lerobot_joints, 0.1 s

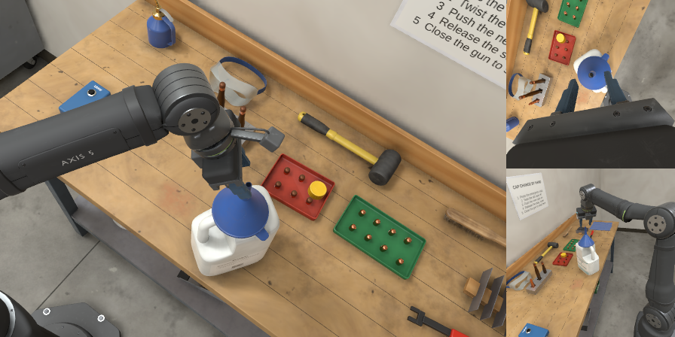R joints 33 16 63 -9 77 -159, 483 -344 376, 26 -35 -90, -81 -59 0, 50. Camera 162 -475 1009, 47 17 -86, 56 -82 14
{"j1.pos": 33.1, "j2.pos": 16.0, "j3.pos": 63.4, "j4.pos": -9.1, "j5.pos": 76.5, "j6.pos": -159.2, "grip.pos": 46}

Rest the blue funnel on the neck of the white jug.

{"j1.pos": 32.7, "j2.pos": 15.1, "j3.pos": 59.3, "j4.pos": -9.2, "j5.pos": 81.6, "j6.pos": -159.5, "grip.pos": 46}
